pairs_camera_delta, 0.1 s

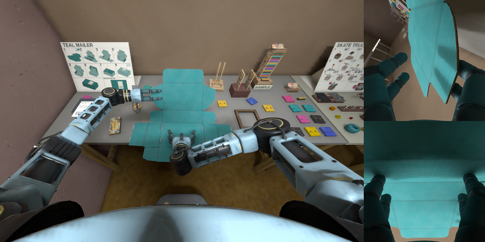R 0 72 637, 1 -34 94, -100 -2 1, 112, tips 18 -67 131, 19 67 131, -19 66 131, -19 -66 131. L -125 -141 639, 95 -12 30, -32 -26 91, 50, tips 18 33 131, 19 -33 131, -19 -33 131, -19 33 131. Base. Head 0 54. Camera 1407, 0 -58 -81

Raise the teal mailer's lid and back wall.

R: position x=+0 y=+7 z=+9 rotation rx=-0.7 ry=+0.1 rz=-0.2 grip=-9 thumb thumb_x=+7 thumb_y=+6 thumb_z=+2 index index_x=+0 index_y=-1 index_z=+1 middle middle_x=+0 middle_y=+0 middle_z=+0 ring ring_x=+0 ring_y=+0 ring_z=+0 | L: position x=+0 y=+16 z=-15 rotation rx=+6.9 ry=+1.3 rz=+9.5 grip=-2 thumb thumb_x=+0 thumb_y=-2 thumb_z=+0 index index_x=+0 index_y=+0 index_z=+0 middle middle_x=+0 middle_y=+0 middle_z=+0 ring ring_x=+0 ring_y=+0 ring_z=+0 | base forward=+0 left=+0 turn_left=+0.0
